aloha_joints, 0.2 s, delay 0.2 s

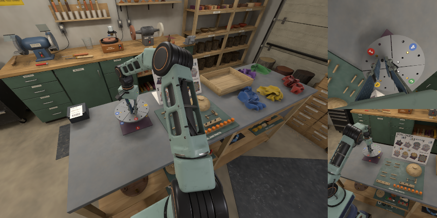R joints 19 50 35 78 -31 61 -122, 623 15 135, 0 -1 -100, 60 80 0, 18. Torso joints 454. Base. Camera -5 100 716, 66 -31 -68, -43 -90 0
[0.338, 0.880, 0.614, 1.356, -0.539, 1.070, -2.133, 0.13, 0.454, 0.000, 0.000, 0.000]

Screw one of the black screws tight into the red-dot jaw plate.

[0.338, 0.879, 0.613, 1.356, -0.537, 1.069, -2.129, 0.01, 0.454, 0.000, 0.000, 0.000]
